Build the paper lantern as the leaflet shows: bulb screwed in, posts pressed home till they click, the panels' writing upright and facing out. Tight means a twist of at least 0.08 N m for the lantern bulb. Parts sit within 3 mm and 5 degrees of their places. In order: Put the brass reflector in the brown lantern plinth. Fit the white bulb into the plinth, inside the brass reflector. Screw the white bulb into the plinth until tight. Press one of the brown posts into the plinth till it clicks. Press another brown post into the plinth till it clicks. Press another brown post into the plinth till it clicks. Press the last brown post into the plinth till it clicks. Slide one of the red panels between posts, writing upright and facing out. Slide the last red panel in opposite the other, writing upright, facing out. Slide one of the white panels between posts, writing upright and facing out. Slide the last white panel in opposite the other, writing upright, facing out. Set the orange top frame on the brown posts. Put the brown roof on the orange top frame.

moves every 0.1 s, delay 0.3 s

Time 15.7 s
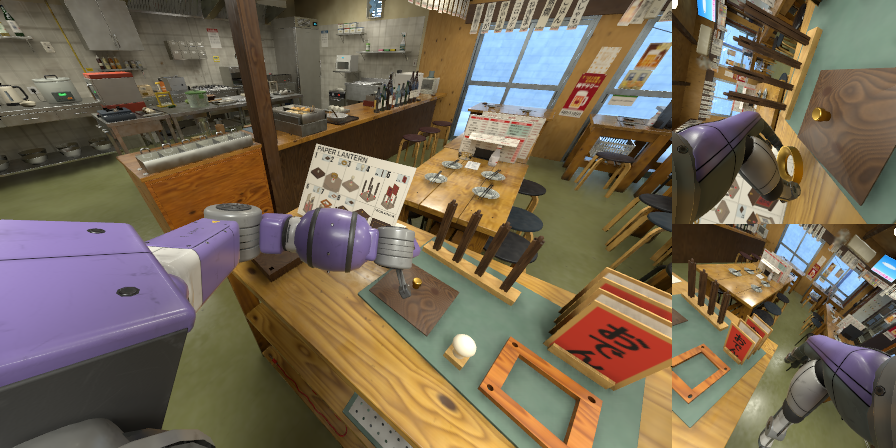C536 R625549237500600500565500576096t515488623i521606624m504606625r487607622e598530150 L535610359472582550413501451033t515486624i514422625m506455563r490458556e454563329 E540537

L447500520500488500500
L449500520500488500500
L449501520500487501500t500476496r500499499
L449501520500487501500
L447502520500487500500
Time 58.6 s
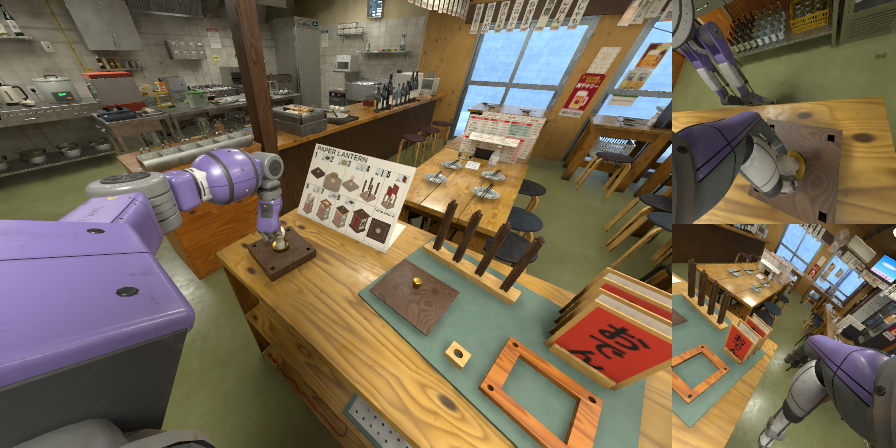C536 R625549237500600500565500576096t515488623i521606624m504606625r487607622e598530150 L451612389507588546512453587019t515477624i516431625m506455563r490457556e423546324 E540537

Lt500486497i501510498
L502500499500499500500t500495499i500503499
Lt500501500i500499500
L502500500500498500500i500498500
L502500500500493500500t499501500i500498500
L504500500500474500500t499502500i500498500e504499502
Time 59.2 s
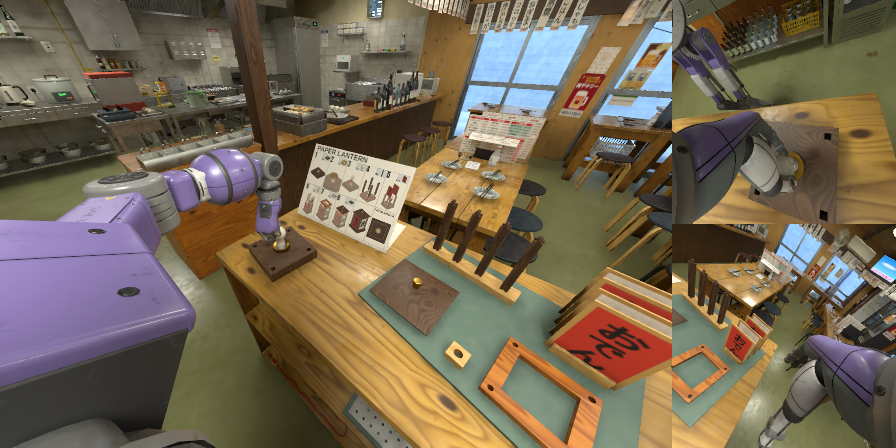C536 R625549237500600500565500576096t515488623i521606624m504606625r487607622e598530150 L451612389508588547515453587019t515477624i517432625m506455563r490457556e423546324 E540537

L505500501500454500500t499506500i500494500m500501502r500501501e507500504
L505499503500443500500t500509500i499490500m500501505r500501505e508501504
L505500503500440500500t501506500i498490500m500502507r500503506
L504500504500440500500i498492500m500501507r500502506
L502500504500440500500i498496500m500500506r500501505
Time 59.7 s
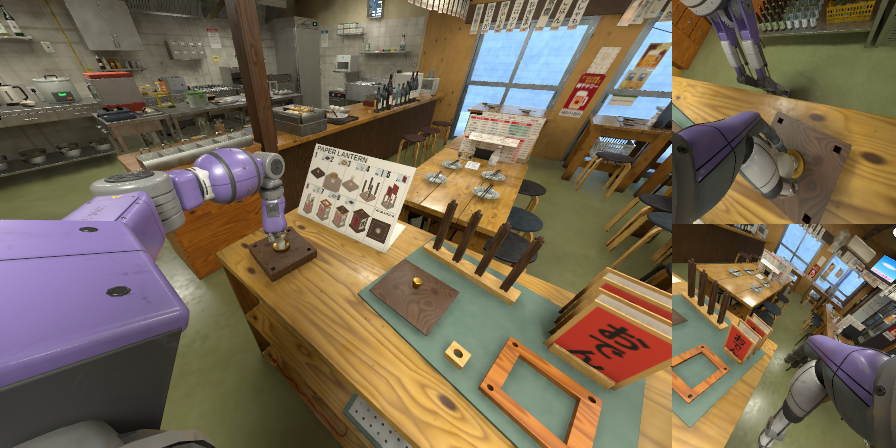C536 R625549237500600500565500576096t515488623i521606624m504606625r487607622e598530150 L452612389482588544466453581029t514483624i517423625m506456565r490458558e425546325 E540537

L501500505500440500500i500501500
L501500505500445500500i500504500r500500502
L500500503500464500500i500505500
L499500501500485500500i500505500
Li501505500
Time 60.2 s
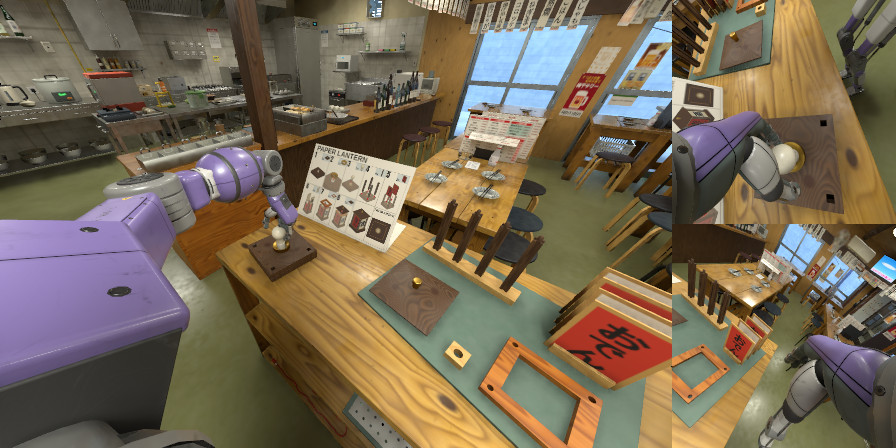C536 R625549237500600500565500576096t515488623i521606624m504606625r487607622e598530150 L452612390454588510414453519035t515486624i515416625m506457574r490460565e427547326 E540537

Li501506500
Lt500498500i500502500
L499500499500502500500t500492500i500501500
L499500498500503500500t500499500i500502500
L499500498500504500500t500496500i500508500m500500499r500500499
L499500499500505500500t500491499i501515499m500500497r500500497
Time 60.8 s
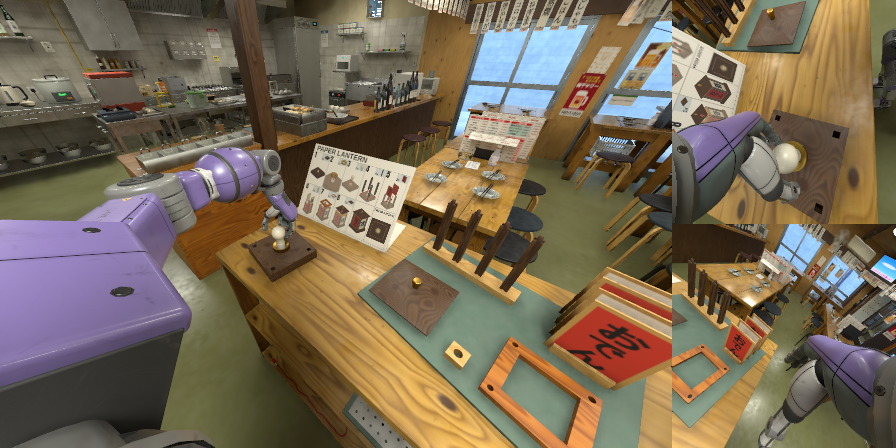C536 R625549237500600500565500576096t515488623i521606624m504606625r487607622e598530150 L452612390453588500412453500034t515485624i515417625m506456574r490460566e427548326 E540537

L499500499500508501500t501486498i502519498
L499500499500511501500m500500497r500500497
L500500498500514500500t501486497i502518497m500500497r500500497
L500500498500517500500t500486497m500500497
L499500498500519500500m500500497r500500497
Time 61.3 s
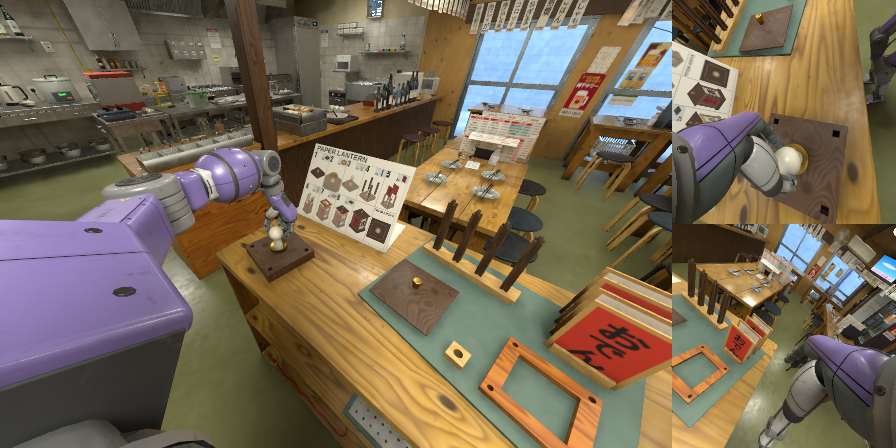C536 R625549237500600500565500576096t515488623i521606624m504606625r487607622e598530150 L452612389453588505413452509021t516476624i515424625m506456571r490460563e427548326 E540537

L499500498500519500500t497486497m500500497e499496500
L499500498499515500500i503518497m500500497r500499497
L499500499499510500500t495487496m500500497
L499500499500507500500
L500500500500498500500t494487496m500499498r500499499
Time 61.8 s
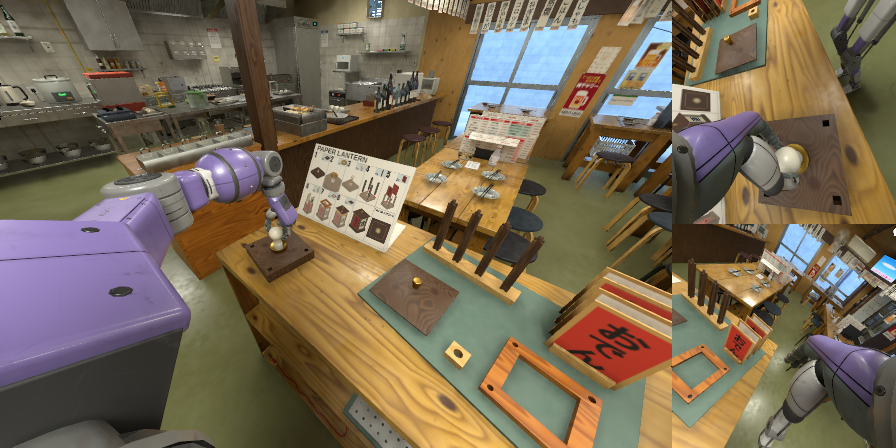C536 R625549237500600500565500576096t515488623i521606624m504606625r487607622e598530150 L452612389457588520419453536020t519475624i514424625m506456565r490460558e427547326 E540537

hold
hold
Lr499499499
hold
Lt498492498i502511498
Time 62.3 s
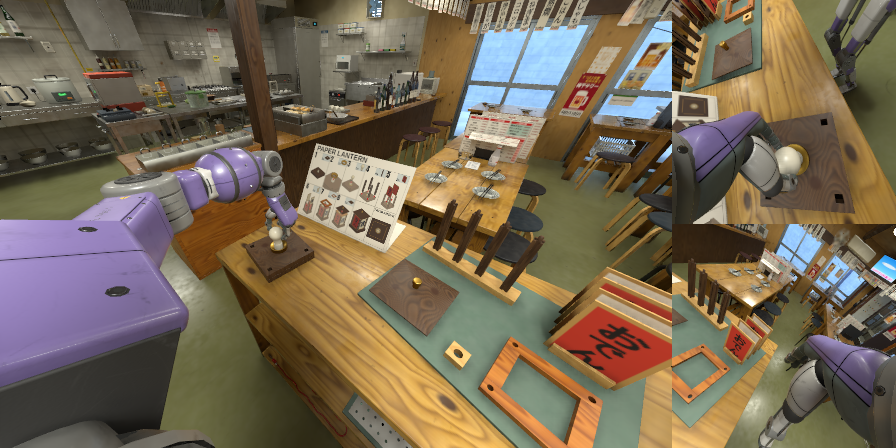C536 R625549237500600500565500576096t515488623i521606624m504606625r487607622e598530150 L452612389458588520419453536020t516475624i514425625m506455563r490457556e427547326 E540537

L499501500t500499500i501502500r501501501
Lt500501500i500499500
Lt500501500i500499500
L500501500t500502500i500498500
Lt500503500i500498500
Lt500509500i501494500m500501503r500501503
Lt500509500i501496500m500501507r500501505
Li501499500m500501508r500501506
L500495500t499495501i500506500m500500508r500501507
L500482500t499494501i500511500
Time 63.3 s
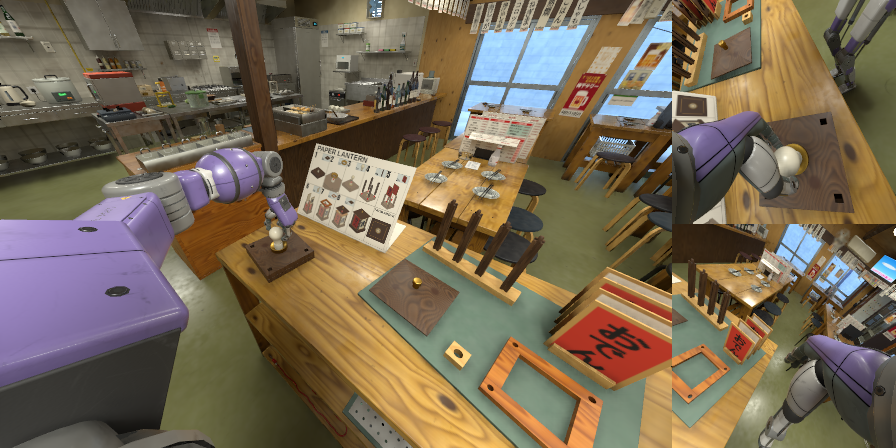C536 R625549237500600500565500576096t515488623i521606624m504606625r487607622e598530150 L452613389457588520420453537028t516481624i514420625m506456563r490459557e427547326 E540537

L500468500i500510500
L499459500t500496500i501501500
L499458500t500498499i501501499
L500465500t501489498i501508498m500500498r500499498
L500474500t500499500i500501500m500500501r500499500
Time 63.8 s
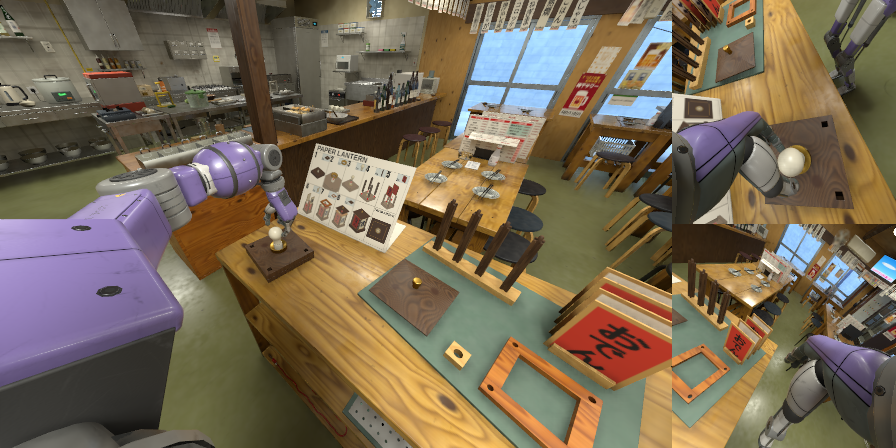C536 R625549237500600500565500576096t515488623i521606624m504606625r487607622e598530150 L452606389457588520420453537026t515481625i514423626m506456574r490460566e426545326 E540537

L500487500t500501501i500503501m500500501
Lt500499500i500502500m500500501
L500500500t500501500i500501500
Li500501500
B500500497
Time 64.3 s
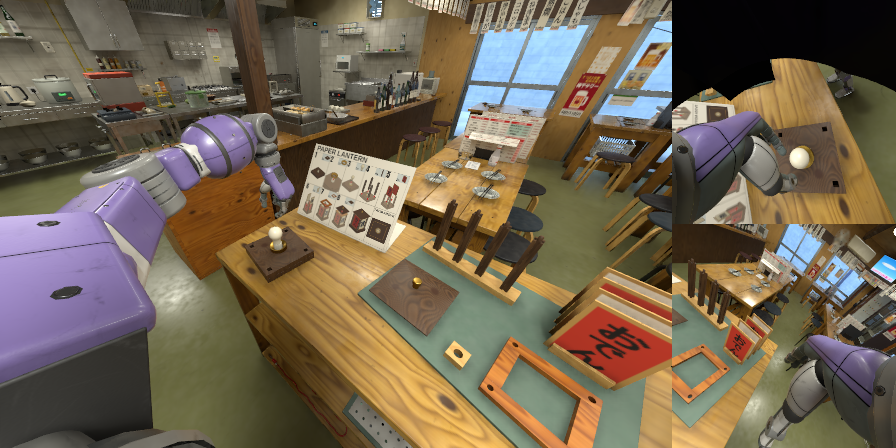C536 R625549237500600500565500576096t515488623i521606624m504606625r487607622e598530150 L452590389457588520420453537019t515476624i515427625m506457574r490459566e425540326 E540537

B500500487
B500501470
B500501452
B500501441
B500501433
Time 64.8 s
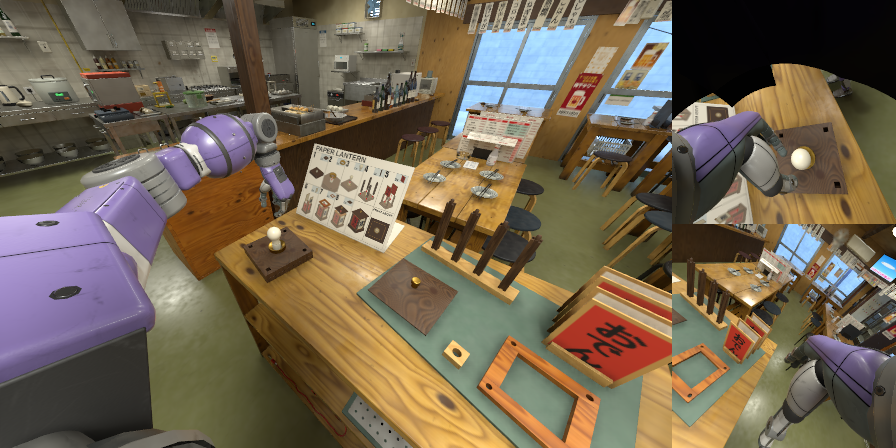C536 R625549237500600500565500576096t515488623i521606624m504606625r487607622e598530150 L452590389457588520420453537019t515476624i516429625m507457574r490459566e425540326 E540537

B500502432
B500502437
B500501447
B500501460
B500501478
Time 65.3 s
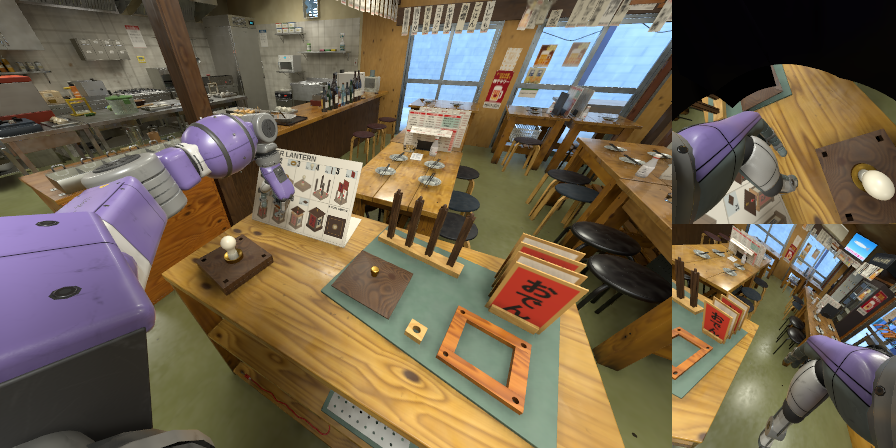C536 R625549237500600500565500576096t515488623i521606624m504606625r487607622e598530150 L452590389457588520420453537019t515477624i516429625m507457574r490459566e425541326 E540537

hold
hold
hold
hold
hold
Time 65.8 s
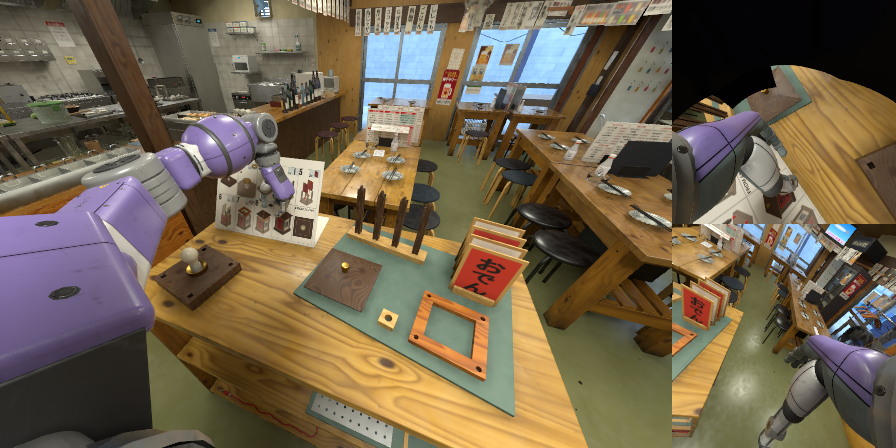C536 R625549237500600500565500576096t515488623i521606624m504606625r487607622e598530150 L452590389457588520420453537019t515477624i516429625m507457574r490459566e425540326 E540537

L507500503500496498500
L516499506500491497500
L524497508501487495500
L529496509501485494500
L530495510502484493500
